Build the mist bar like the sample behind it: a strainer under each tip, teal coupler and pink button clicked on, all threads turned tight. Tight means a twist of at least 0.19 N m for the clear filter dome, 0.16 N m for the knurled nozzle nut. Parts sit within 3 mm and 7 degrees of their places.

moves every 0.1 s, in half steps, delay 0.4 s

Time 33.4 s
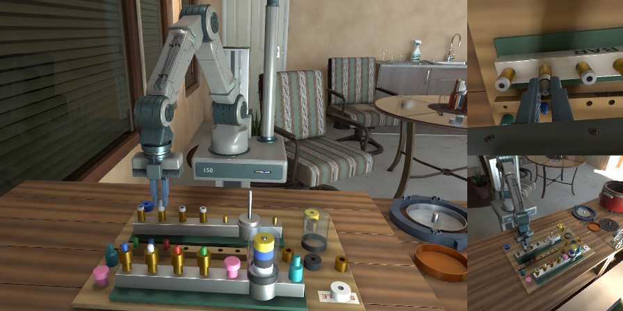C520 R454603439500600500600500496011e473496511

R500488500
R500464500
R492454486
R475464461
R464496442
R462536441
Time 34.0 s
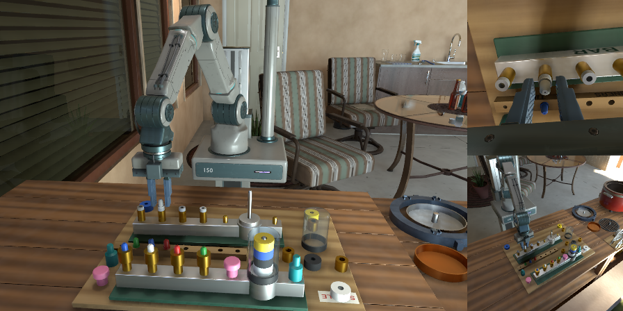C520 R454603439500600500600500496024e473496511

R468560449
R471564456
R477554464
R484536474
R492520486
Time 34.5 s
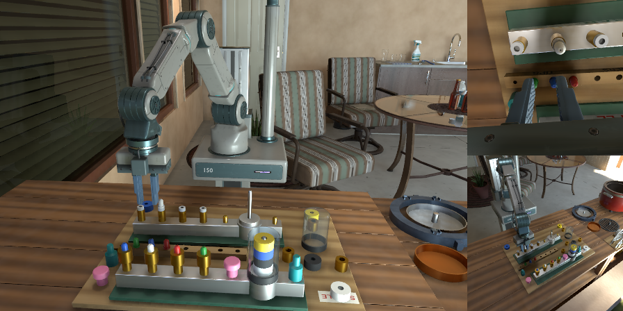C520 R448599429500600500600500496024e470502505

hold
hold
hold
hold
R502518499
